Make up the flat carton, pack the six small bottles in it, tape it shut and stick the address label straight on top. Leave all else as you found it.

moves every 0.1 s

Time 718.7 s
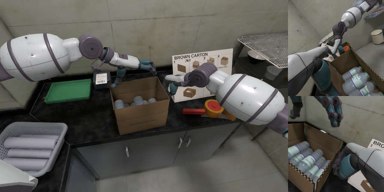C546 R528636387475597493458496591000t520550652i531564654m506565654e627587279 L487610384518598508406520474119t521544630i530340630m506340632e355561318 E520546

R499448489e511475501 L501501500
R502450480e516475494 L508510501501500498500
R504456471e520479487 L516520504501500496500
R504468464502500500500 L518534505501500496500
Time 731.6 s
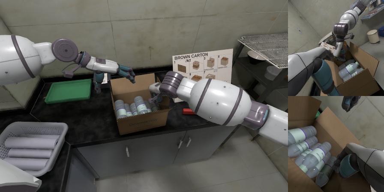C546 R518648383515599504459503591000t517559648i533558653m505568655e616586291 L466612378518598507405519476119t521527644i530357646m506357647e342551302 E520546

R528500509500501500500t502494501i501506502m500501500e513493492 L520499506
R530500509t501493502i500507503 L521499506
R529500509i500505502 L521500505500501500500
R529500509 L520499504
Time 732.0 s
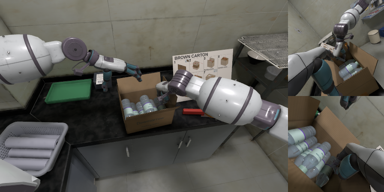C546 R528648386515599504459503591000t518554650i534565656m505568655e621584288 L474611381518598507405519476119t521527644i530357646m506357647e347555308 E520546

R528500509t502509497i498492497m500496499 L520499504
R523497508t504522491i497484492m501491496 L517499504
R517493506t505529487i497480490m501489495 L515499504
R505488502t504520491i497487494m501492496
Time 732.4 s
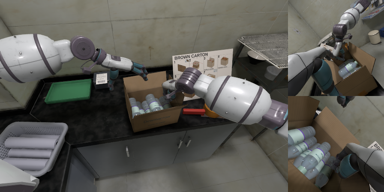C546 R536647388515599504459503591000t518560648i532558653m505567654e624582285 L480611382518598507405519476119t521527644i530357646m506357647e351559313 E520546

R496485499t503510495i500494497m500494497 L504499501
R494488499t505503498i505497499m501496498
R496495499t501496501i499505503m500499500
Rt501491503i500508504m500501501 L499501500
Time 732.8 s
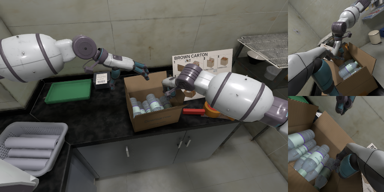C546 R535643388515599504459503591000t518560647i534558653m505567655e624581286 L482611382518598507405520476119t521527644i530357646m506357647e351559314 E520546

Rt501492503
Rt501493502
R499492500m500499499e501493502 L501500500
R498477499t501509497i500494498m501496498e503485504 L502500500
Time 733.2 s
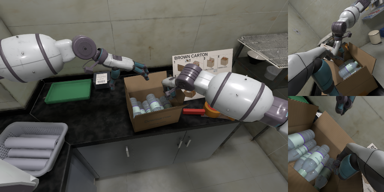C546 R535642388515599504459503591000t518552650i534563655m504568655e624580286 L481611382518598507405519476119t521527644i530357646m506357647e351559314 E520546

R496460499500499500500t504522491i498486493m501491495e504478506 L503500500500499500500
R495449497t505529487i497481490m502489495e504475507 L504500501500498500500
R498447498500498501500t504520491i497490494m501492496e505474505 L504500501
R504451500499499504500t503511495i501496498m501495498 L504499501
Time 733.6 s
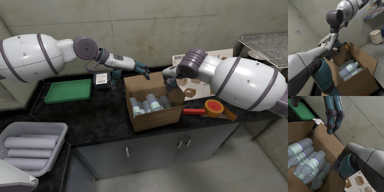C546 R533627387515599504459502591000t516560648i529556653m505567654e626571288 L483611383518598508405520475119t521527644i530357646m506357647e352559315 E520546

R514464504497499508500t504504498i505500500m500496498 L503500500500499500500
R526479508495500514500t501495501i501507504m500499500
R536490511495500518500t500491503i500510504m500500501
R540495512494500521500
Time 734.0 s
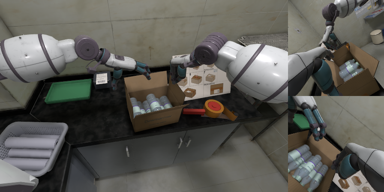C546 R541614390498600499457500590000t517558648i534560654m504568655e632569283 L484611383518598508406520474119t521527644i530357646m506357647e353560315 E520546

R537500512495500519500t501493502
R530512510496500516500t501501499i499497499m501498498
R519525506497500511500t503516494i498488495m501494496e503517488
R509535503t505528488i496480490m501490494e500517492
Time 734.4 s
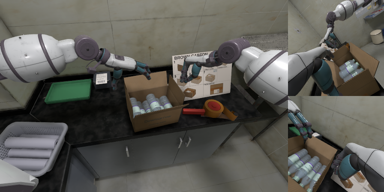C546 R551615393478597494457496590000t518553649i534563655m505567655e635575276 L484611383518598508406520474119t521527644i530357646m506357647e352560315 E520546

R502532501
R499521500t504516493i501489495m501494497
R500505500t507509497i507493498m501496498
Rt505502500i507497500m501498500
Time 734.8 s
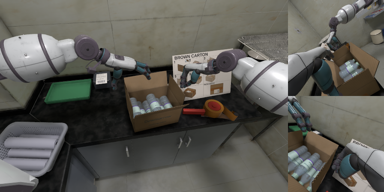C546 R552625394475597493458496590000t517560648i534559653m504567654e634579275 L484611383518598508406520474119t521527644i530357646m506357647e352560315 E520546

Rt501493502i500505503m500501501
R499501500t501492502i499506502
R491500498
R482500495
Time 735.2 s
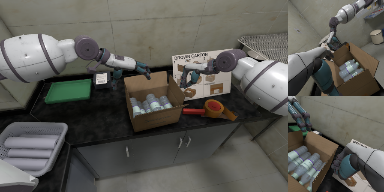C546 R551625393475597493458496591000t518553650i533562655m504568655e634579275 L484611383518598508406520474119t521527644i530357646m506357647e352560315 E520546

R473501493i500502501
R469501492t501500500m501499499
R467505491
R467510491e492505507
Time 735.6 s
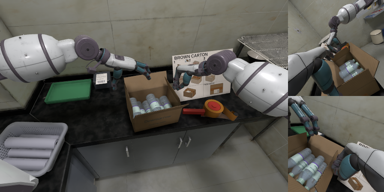C546 R541626390476597493458496591000t518552650i532561655m505567655e632580278 L484611383518598508406520474119t521527644i530357646m506357647e352560315 E520546

R468515491
R469518492m500499500
R472523492
R475526493t502500501
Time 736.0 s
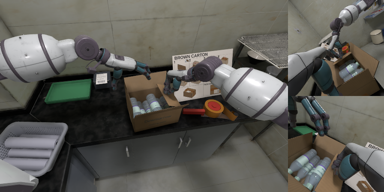C546 R531631388476597493458496591000t518552650i532562655m505567655e628584280 L484611383518598508406520474119t521527644i530357646m506357647e352560315 E520546

R482525495
R487522497
R493515498t502511496i499493497m501497499
R497508498t503523490i499485493m501494497
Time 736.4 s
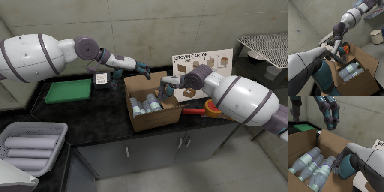C546 R524640386476597493458496591000t519552651i533564655m505565654e625589281 L484611383518598508406520474119t521527644i530357646m506357647e352560315 E520546

Rt504528487i497481491m501492496
Rt502519492i498489495m500494497
R500502500t502510496i500495499m500496499
Rt504502498i505498500m500498499
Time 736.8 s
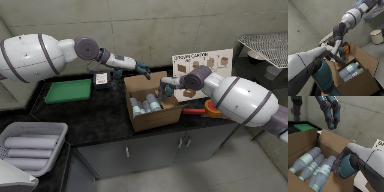C546 R523641386476597493458495590000t518559649i534559653m505566654e625589281 L484611383518598508406520474119t521527644i530357646m506357647e352560315 E520546

Rt501494501i500505502m500501501
Rt500494501i499506502m500502501
hold
hold
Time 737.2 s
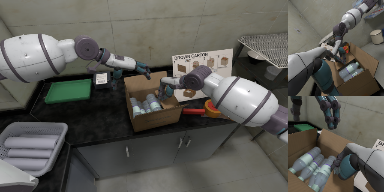C546 R523641386476597493458496591000t519554649i534563655m505565654e625589280 L484611383518598508406520474119t521527644i530357646m506357647e352560315 E520546

hold
Ri499499499
Rt501511496i498490496m500498499
Rt502523490i498482492m500494497
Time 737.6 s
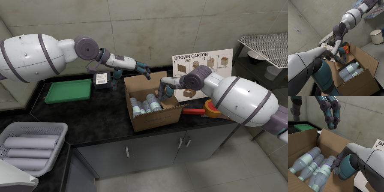C546 R523641386476597493458496591000t519553649i533563655m505565654e625589280 L484611383518598508406520474119t521527644i530357646m506357647e352560315 E520546

Rt503525489i498483492m501493497
Rt502515493i496492496m501495498
Rt500504498i497501501m501497500
Rt499497500i498505502m500500501
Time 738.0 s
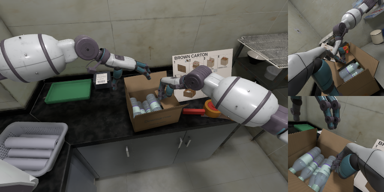C546 R523641386475597493458495591000t519560647i534558653m505565654e625589281 L484611383518598508406520474119t521527644i530357646m506357647e352560315 E520546

R501498500t498491502i498507503m499502501
R501486498i500506502
R502471496t499492502e508484501
R503457494i501504501e510477501
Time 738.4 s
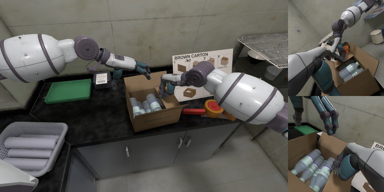C546 R524633385476597494458495591000t516553648i532561655m504567655e627587280 L484611383518598508406520474119t521527644i530357646m506357647e352560315 E520546

R503451490e512476500 L502502500
R505453480t501505498i501499499m501498499e516479493 L510510503501500498500
R507461470500500500500t503518493i500491496m501493497e521483485 L518521505501500496500
R507469463503501500500t504529486i498484491m501489494e523488478 L521533507501500496500e512515510
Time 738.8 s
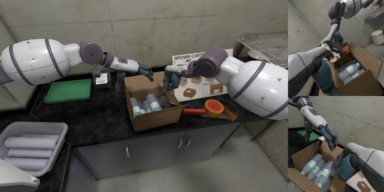C546 R526616376476597495458495591000t516556647i533555652m505566654e633578278 L488616384521597509406523474119t521527644i530357646m506357647e354562317 E520546

R505479460506502499500t501486502i501510503m500499501e522494474 L519538507501500497500
R499493457510503497500t501486503 L519533506
R493502457514504496500m501499501 L521520506
R490507456517505496500t502490502 L526507507
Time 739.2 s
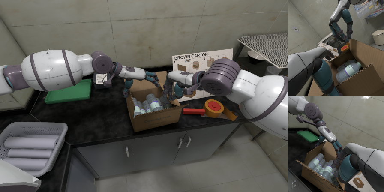C546 R525613360480597511462481591001t516544650i533566656m505566655e641579266 L496627387523597509407525474119t521527644i530357646m506357647e360569322 E520546

R490508456517506496500t501495501i500501501 L530501508
R491509457517506496500t502496501e502531471 L530499508
R492511460517506496500t502497502i498499500m501499500e499532473 L525498507t500498501
R494520468513504496500t502498502e496533473 L515499504
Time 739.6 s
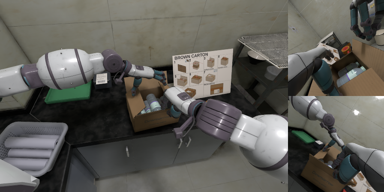C546 R522616344486592536468462587006t518539651i532566656m505565655e642591254 L506627389523597509406524474119t522528644i530357646m506357647e368573328 E520546

R495531478509503497500t502503500i498493497m501497498e493533475 Lt500497501
R497537490t503517495i498485493m501493496e494526479
R499536497t505529489i498479489m501489494e495520484
R501522501t504527489i499484491e497510492 Lt500497501
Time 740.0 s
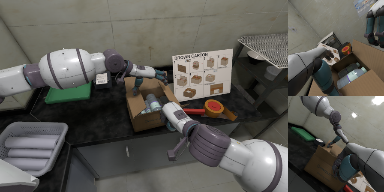C546 R521628340489591541469458585000t519547649i530558652m506559652e640602246 L507627390523597509406524474119t521527644i530357646m506357647e369573329 E520546

Rt504516494i500489495m500496498
Rt504508497i504493498m500499500
Rt503501500i503498500m500502501
Rt500494502i499505502m500504502
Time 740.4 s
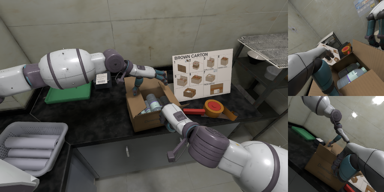C546 R521630340489591541469458585000t520547649i532558653m506560653e640603245 L507627390523597509406524474119t522527644i530357646m506357647e369573329 E520546

R500501501t500491502i499506502m500504502 L501504501500500501500
L502510501499500504500
Rt501502499i499498499m500499499 L504516502498500508500
Rt503518494i499488494m500494496 L504521502497500510500
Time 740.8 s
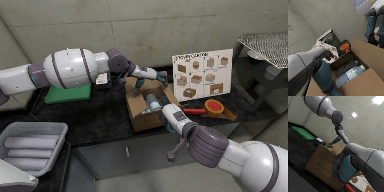C546 R521630341489591541469458585002t520540651i531563654m506563654e640603245 L507630390517598508405518474119t522526644i530357646m506357647e372574331 E520546

Rt504530489i498480490m501490495 L503523502497500510500
Ri498484492 L502523502498500508500
Rt503515495i499489495m500497499 L501522501499500505500
Rt503507497i502493497m500500499 L500522500e504504502
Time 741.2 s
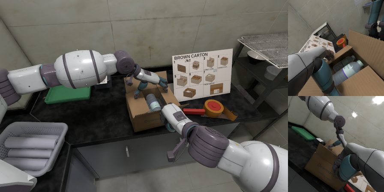C546 R521630341489591541469458585000t520549649i531559653m506559652e640603245 L508638390504600504404505473119t521525645i530357646m506357647e378576335 E520546

Rt502500499i502498499m499502500 L499520501
Rt500493501i499504501m500504501 L499518501
Rt500490502i500506502m500504502 L499514501m500501500
Rm500503502 L499510500t500501500
